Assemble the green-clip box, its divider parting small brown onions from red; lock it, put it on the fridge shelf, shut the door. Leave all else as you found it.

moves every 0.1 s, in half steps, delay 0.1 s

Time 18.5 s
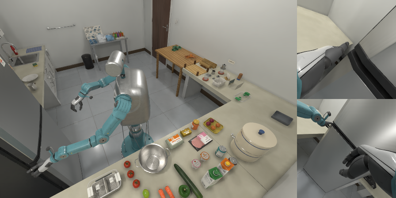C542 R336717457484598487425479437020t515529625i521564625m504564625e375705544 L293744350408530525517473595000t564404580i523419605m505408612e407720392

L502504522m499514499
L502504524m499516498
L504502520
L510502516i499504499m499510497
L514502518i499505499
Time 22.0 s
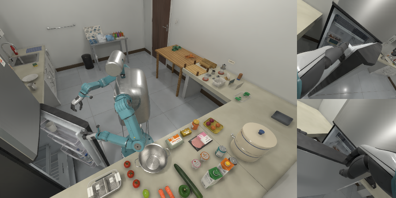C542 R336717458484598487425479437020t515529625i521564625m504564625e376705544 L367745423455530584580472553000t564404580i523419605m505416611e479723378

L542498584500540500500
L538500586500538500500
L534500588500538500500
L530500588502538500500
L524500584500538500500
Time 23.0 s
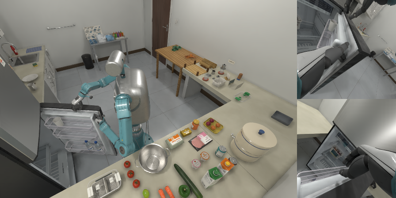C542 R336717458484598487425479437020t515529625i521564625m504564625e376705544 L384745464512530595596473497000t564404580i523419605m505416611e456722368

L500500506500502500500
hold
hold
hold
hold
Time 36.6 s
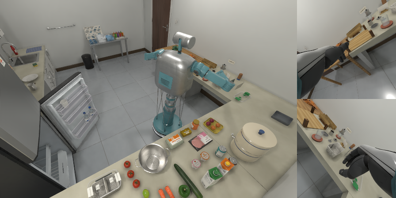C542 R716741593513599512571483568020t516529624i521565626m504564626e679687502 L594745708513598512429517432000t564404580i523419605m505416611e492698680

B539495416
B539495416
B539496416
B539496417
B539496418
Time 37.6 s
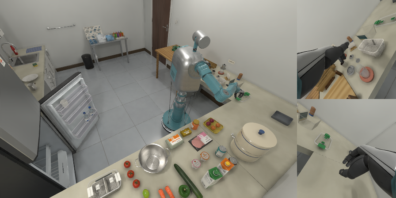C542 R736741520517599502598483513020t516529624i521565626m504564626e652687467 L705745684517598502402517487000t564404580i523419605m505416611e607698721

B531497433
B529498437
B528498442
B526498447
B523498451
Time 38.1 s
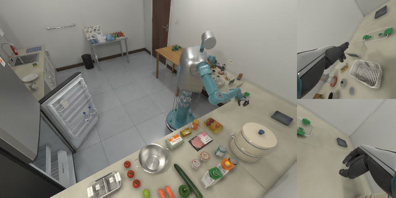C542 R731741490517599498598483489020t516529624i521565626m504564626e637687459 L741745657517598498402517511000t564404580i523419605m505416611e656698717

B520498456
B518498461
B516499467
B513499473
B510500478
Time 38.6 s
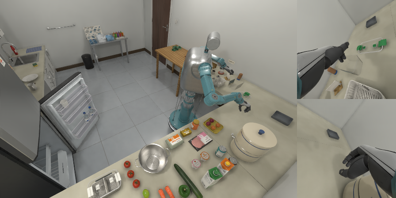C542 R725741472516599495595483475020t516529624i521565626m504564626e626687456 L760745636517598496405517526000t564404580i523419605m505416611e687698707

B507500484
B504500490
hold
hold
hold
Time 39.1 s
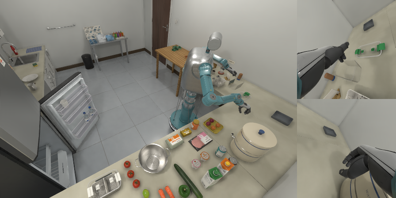C542 R722741468516599495594483471020t516529624i521565626m504564626e622687456 L764745629517598495406517530000t564404580i523419605m505416611e696698703

R500504500 L500504500
R500518500e498524502 L500518500e494528496
R500536500e498546502 L500536500e492554494
R500550500e500560502 L500550500500500502500e492568494
R502556500e500562504 L502554500e492568492
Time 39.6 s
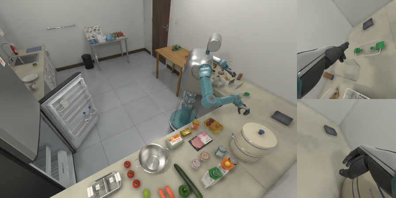C542 R722747468516599495594483471020t516529624i521565626m504564626e622692456 L764751630517598495406517530000t564404580i523419605m505416611e695703702

R502554500e500558504 L500554498e492564492
R500544500500500500500e500550502 L500546500e494556494
R500538500e500544500 L500540500e494554496
R500538500e500544500 L500536500e494554496
R500528500e498540498 L498528500e494552496
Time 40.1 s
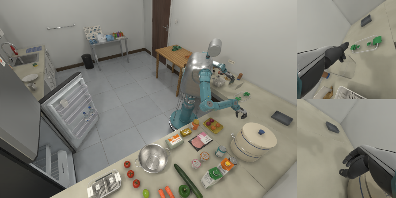C542 R722760468516599495594483471020t516529624i521565626m504564626e622706457 L764763630516599495406517530000t564404580i523419605m505416611e693719701

Re498528500 L500512500500500498500e494538496
Le494518496
hold
hold
hold
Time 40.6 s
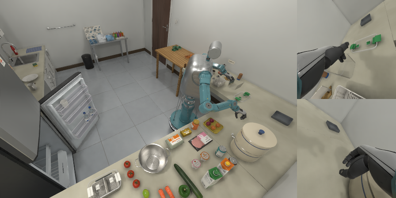C542 R722762468516599495594483470020t516529624i521565626m504564626e622712456 L764765630517598495406518530000t564404580i523419605m505416611e691727700

hold
Lt502502501i500500502
Lt511518512i499495510m500498503
Lt508550531i499485518m499493507
Lt483579542i498479516m499487510
Lt448588533i499481508m499482511
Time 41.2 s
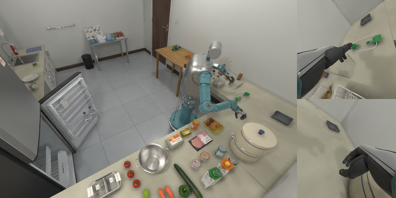C542 R722762468516599495594483470020t516529624i521565626m504564626e622712457 L764766630517598495406518530000t573421592i522413616m505413614e691727700

Lt448564516i499493503
Lt465534502
Lt487516497i499500500m500497501
Lt491507498i500498499
L506500502t493495500i500503500m500505500
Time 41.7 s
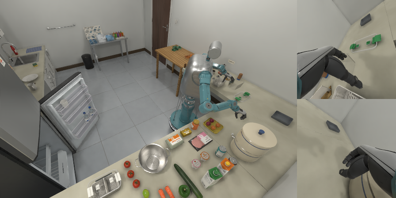C542 R722762468516599495594483470020t516529624i521565626m504564626e622712457 L764766630517598495406518530096t522509624i521398625m504395625e691727700

L522500506500502500500t495490501i500509501m500512500
L546500514500508500500t498487501i500509500
L572500522498512498500t500489501m500511500
L592498530498518498500m500512500
L600498538498524498500t500497499i500505499m500512500
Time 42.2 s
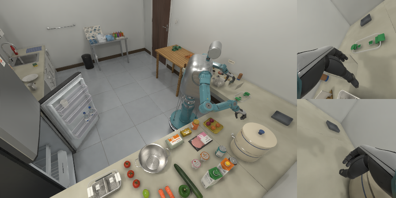C542 R722762468516599495594483470020t516529624i521565626m504564626e622712457 L773766632517598494408518534077t515500626i521409627m504406626e696725700

L596496544496530496500t500499498i500509500m500512500
L578494546496534496500t500495499i500510500m500512500
L558492546496536494500t500491500i500510500m500512500
L536494542496538494500t500490500i500510500m500506500
L522496538496538494500t500490500i500512500m500506500
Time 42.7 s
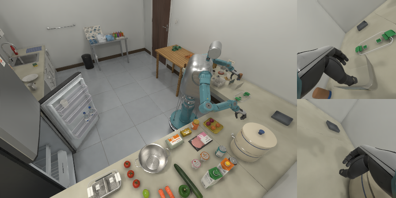C542 R722762468516599495594483470020t516529624i521565626m504564626e622712457 L795765643517598486421521558055t515491625i521419626m504425626e707716699

L514494534494540494500t500490500i500506500
L510498534494540494500t500494500m500501500
L508504532496538496500t500490498i500509498m500504499
L504514524498530496500t500498500i500503500m500500499
L502526512t500494499i500505499m500502499
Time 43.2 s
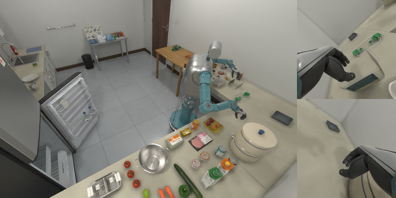C542 R722762468516599495594483470020t516529624i521565626m504564626e622712457 L799764652515596476446528580034t515479625i521430626m504430626e712719694

L500530504500506498500t500500501i500497500m500499500
L500518502t500499500
L500508500
hold
hold
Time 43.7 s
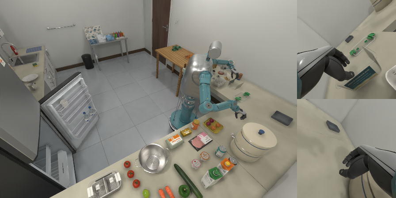C542 R722762468516599495594483470020t516529624i521565626m504564626e622712457 L800769654514596474453529583030t515475624i521431625m504431625e714721690

hold
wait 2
L498510506
L494522510
L492534510
L494538508
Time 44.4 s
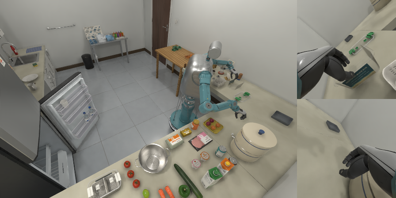C542 R722762468516599495594483470020t516529624i521565626m504564626e622712457 L799772655514596474453529583030t515475624i521431625m504431625e714722690

L496536504
L498530500
L500518500
hold
hold
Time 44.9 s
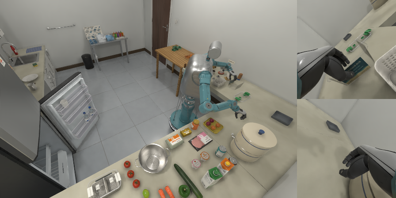C542 R722762468516599495594483470020t516529624i521565626m504564626e622712457 L798779656514596474453529583030t515475624i521431625m504431625e714725688

hold
Lt500495500i500503500m500504500
hold
Li500504500m500504500
Lt500496500i500504500m500504500
Lt499496500m500504500
Li500504500m500504500
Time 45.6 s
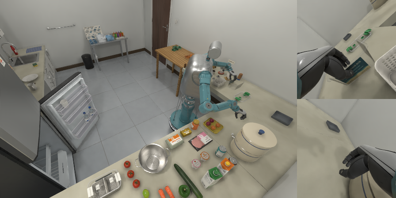C542 R722762468516599495594483470020t516529624i521565626m504564626e622712457 L798779656514596475453529583020t516470624i521435625m504436625e714725688

Lt500496500i500504500m500504500
Lt500496500m500504500
Lt500496500i500504500m500504500
Lt500496500i500504500m500504500
Lt500496500i500504500m500505500
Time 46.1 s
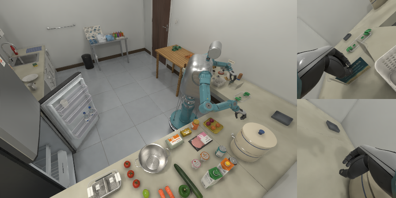C542 R722762468516599495594483470020t516529624i521565626m504564626e622712457 L798779656514596475453529583009t515464624i521440625m504442625e714725688

Lt500496500i500504500m500505500
Lt500496500i500504500m500499500
Lt500501500i500504500m500499500
hold
Lt501485495i500508497m500507498
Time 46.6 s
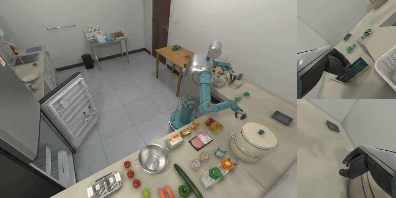C542 R722762468516599495594483470020t516529624i521565626m504564626e622712457 L798779656514596474453529583002t515461625i521445626m504444626e714725688

Lt503471487i499516492m500511495
Lt505462479i498523487m501514493
L500492500t505464480
L500480500
L500462500
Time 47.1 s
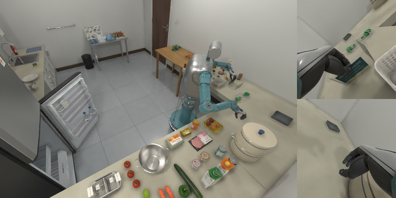C542 R722762468516599495594483470020t516529624i521565626m504564626e622712457 L798779656514596475453529583000t516458624i521447625m506446625e714725688

L500444500t504466481m499514493
L502430500
L500426500
L500426498m495515491
L500428500
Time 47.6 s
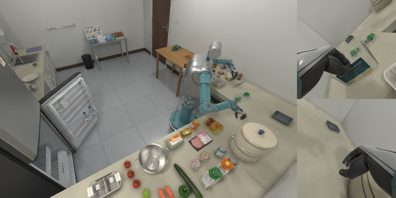C542 R722762468516599495594483470020t516529624i521565626m504564626e622712457 L798765656514596475453529583000t516458624i522447625m510445626e713720693

L500438500
L500454500
L500472500t505466481m496516491
hold
L500496500
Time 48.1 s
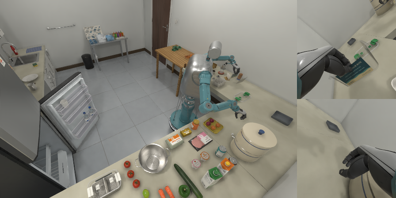C542 R722762468516599495594483470020t516529624i521565626m504564626e622712457 L798751656514596475453529583000t515458624i522447625m507445626e713714696

Lt507466481m504514492
Lm504511493
hold
Lt504466481m498514491
hold
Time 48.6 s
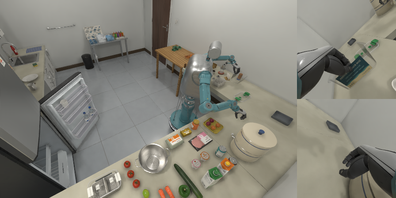C542 R722762468516599495594483470020t516529624i521565626m504564626e622712457 L798750656514596475453529583000t517457624i522445625m505446625e713714696

L502500498
hold
L500500500
hold
hold
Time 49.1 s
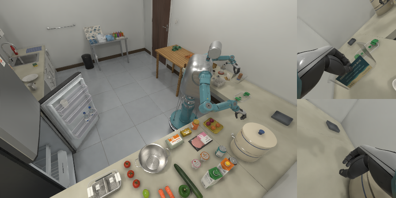C542 R722762468516599495594483470020t516529624i521565626m504564626e622712457 L798751656514596475453529583000t518457624i522446625m509447625e713714696

L492498484t503467481m496515491
L482500466500504500500e490496510
L468502442500508500500
L456502422498510500500
L448502408498512500500
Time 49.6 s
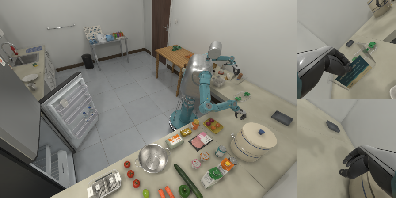C542 R722762468516599495594483470020t516529624i521565626m504564626e622712457 L794751647513596475456529585000t517457623i522445625m507446625e711714698

L446502402498512500500
L446504400498514500500
L446504400500514500500
L446502400500514500500
L444502400498512500500
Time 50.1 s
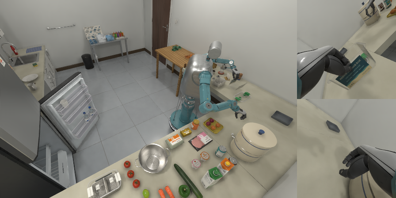C542 R722762468516599495594483470020t516529624i521565626m504564626e622712456 L779752621510596474466528590000t517457623i522445625m507446625e710717697

L444502400498512500500e518522472
L446502400498514500500e522524466
L446502400498514500500
L444504400498512500500
L444504400498512500500
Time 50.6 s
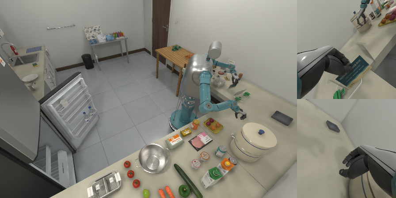C542 R722762468516599495594483470020t516529624i521565626m504564626e622712456 L765753594507596472477529593000t517457623i522445625m507446625e715724688

L446502400498514500500
L446502400500514500500
L446502400500512500500
L446502400498512500500
L446504402498512500500
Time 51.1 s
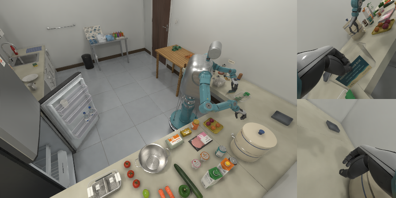C542 R722762468516599495594483470020t516529624i521565626m504564626e622712456 L750754568503596472488529595000t517457623i522445625m507446625e721733671

L444504402498514498500t503468482
L444502400498514498500
L446502400500512500500
L446504400500512500500
L444502400498512500500
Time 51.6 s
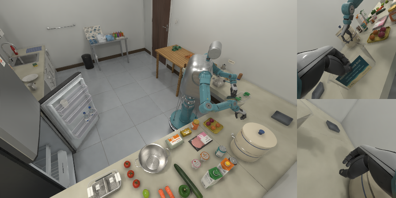C542 R722762468516599495594483470020t516529624i521565626m504564626e622712456 L735755541500596471499529596000t517457623i522445625m507446625e724738648

L446504402498512500500
L452516412498512500500
L458534426498510500500
L474552456498506500500
L490564484
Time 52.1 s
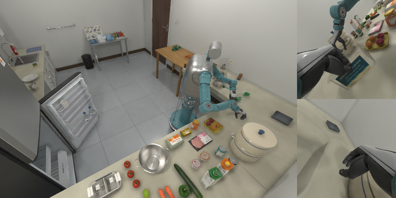C542 R722762468516599495594483470020t516529624i521565626m504564626e622712456 L722761518497596471509529595000t517457623i522445625m507446625e721739625

L500562500
L500552502
L500544500t503468483m499516490
L500536500
L500528500
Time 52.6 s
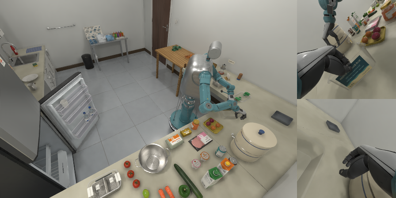C542 R722762468516599495594483470020t516529624i521565626m504564626e622712456 L722775517497596471509529595000t517457623i522445625m504447625e717743625

L500524502m502513492
Lt504467482m503511493
L500504500
L500500500
Lm502512493
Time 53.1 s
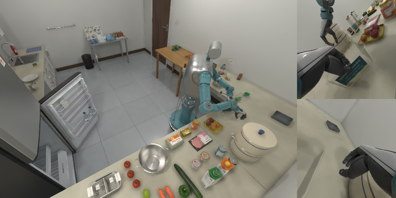C542 R722762468516599495594483470020t516529624i521565626m504564626e622712456 L722779518497596471509530595000t517458624i522446625m504447624e715744625

hold
L500500500t501483493i498513495m500507497
Lt499500500i499500500m497501500
Lt499501500i500499500m497499500
Lt499501500i501498500m499498500
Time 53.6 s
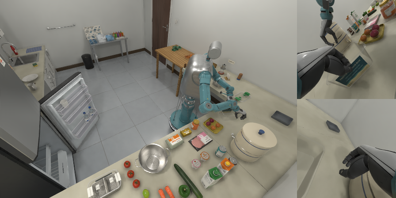C542 R722762468516599495594483470020t516529624i521565626m504564626e622712456 L722779518497596471509530595000t517460624i521445626m505447625e715744625

Lt500501499m499498499
Lt500502499i500497499m499497499
Lt499510500i500492500m499492500
Lt499513500i500489500m500489501
Li500492501
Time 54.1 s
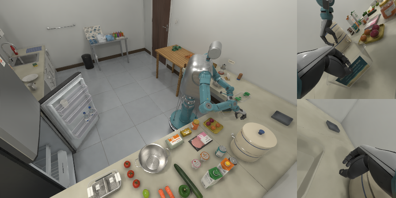C542 R722762468516599495594483470020t516529624i521565626m504564626e622712456 L722779518497595470509530595011t516465624i522439625m504440624e715744625

Lt499506500m500494500
Li499499500
Lm500499500
L500494500
L500480500
L500462500
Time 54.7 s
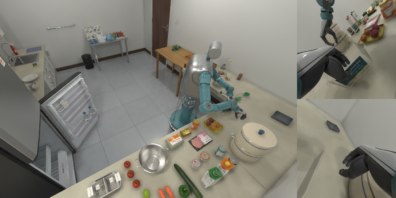C542 R722762468516599495594483470020t516529624i521565626m504564626e622712456 L722779518497595470509530595027t515474624i521433625m504433625e715744625

L500446500
L500446500502500500500
L500458500
L500474500
L500488500
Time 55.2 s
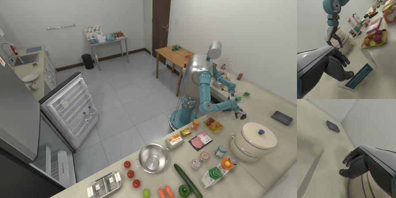C542 R722762468516599495594483470020t516529624i521565626m504564626e622712456 L722767518497596471509529595027t515474624i521433625m504433625e718741624

hold
L500498500
hold
hold
hold
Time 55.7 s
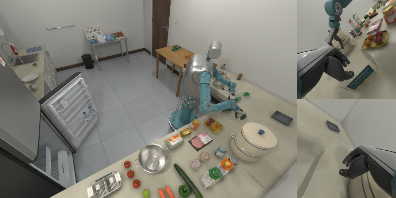C542 R722762468516599495594483470020t516529624i521565626m504564626e622712456 L722765518497596471509529595027t515474624i521433625m504433625e719741624

hold
R502486504
R504468510
R506442516
R510422522
R512408526
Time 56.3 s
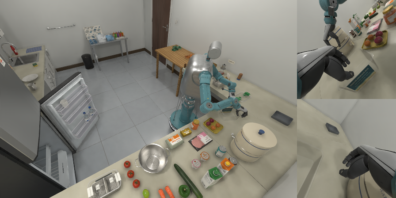C542 R723753470516599495594483470020t516529624i521565626m504564626e623711456 L722765518497596471509529595027t515474624i521433625m504433625e719741624

R512402530
R512404530
R512414526
R510436520
R506456514
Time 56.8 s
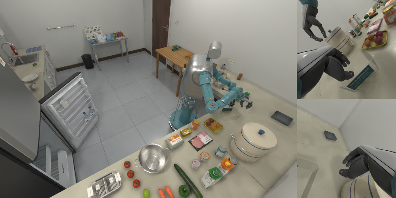C542 R727729478516599495594483470020t516529624i521565626m504564626e633710455 L722765518497596471509529595027t515474624i521433625m504433625e719741624

R502478506
hold
hold
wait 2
B499497499
B496487499
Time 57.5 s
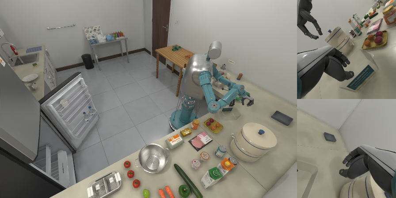C542 R727725479516599495594483470020t516529624i521565626m504564626e638710455 L722765518497596471509529595027t515474624i521433625m504433625e719741624

L500500498 B491474500
B485461500
B482452500
B480446500
B479445500
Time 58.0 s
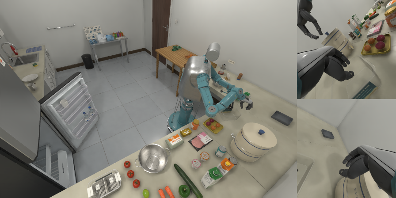C542 R716725465516599495594483470020t516529624i521565626m504564626e627710441 L712765504497596471509529595027t515474624i521433625m504433625e709741610

B480447499
B482452499
B486460500
B490472500
B494485500
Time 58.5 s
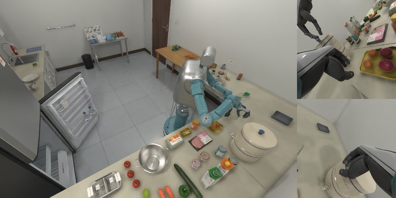C542 R698725442516599495594483470020t516529624i521565626m504564626e608710418 L693765480497596471509529595027t515474624i521433625m504433625e691741587

hold
hold
hold
hold
hold
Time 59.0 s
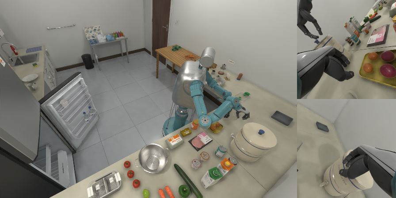C542 R696725439516599495594483470020t516529624i521565626m504564626e606710415 L691765478497596471509529595027t515474624i521433625m504433625e688741584

hold
hold
L506500516500494500500i500501500
L514500536500488502500t501491498i500507498m500503499
L526500562502480502500t500498500i500503500m500502500
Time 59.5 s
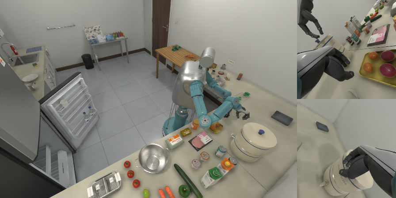C542 R696725439516599495594483470020t516529624i521565626m504564626e606710415 L692765480498596471507529596026t515474624i521433625m504433625e688741585

L536500582502474502500t500493499i500505499
L542500598502468504500t501482494i500511496m500506498
L542502604502466504500t500501500i500501500m500501500
L542502606504466504500t501491498i500506499m500504499
L544502604504466504500t499511504i500492503m500498502
